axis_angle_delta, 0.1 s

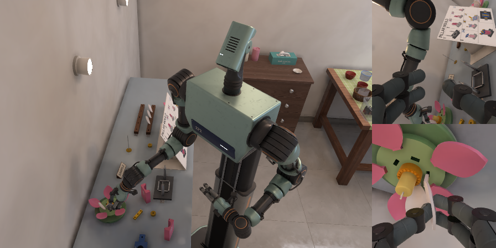R 435 -321 901, 44 -30 -85, 36 92 -14, 0, tips 0 -7 144, 12 5 146, -12 5 146. L 139 14 1097, -15 -99 -8, -45 14 -88, 20, tips 0 19 145, 12 -18 147, -12 -18 146. Base. Camera 839 558 2192, -55 -54 -64, -73 68 5

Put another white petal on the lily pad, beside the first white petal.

right position: -0.1 0.0 -0.6; rotation: 0.61 0.25 0.76 0.3; gripper: 0.0; thumb: 0.0 1.9 -1.0; index: 0.0 -1.6 -0.8; middle: 0.0 -1.6 -0.8
left position: 0.0 0.0 0.0; rotation: 0.91 -0.42 0.00 0.1; gripper: 2.0; thumb: 0.0 -0.1 0.0; index: 0.0 0.0 0.0; middle: 0.0 0.0 0.0
base: 0.0 0.0 0.0
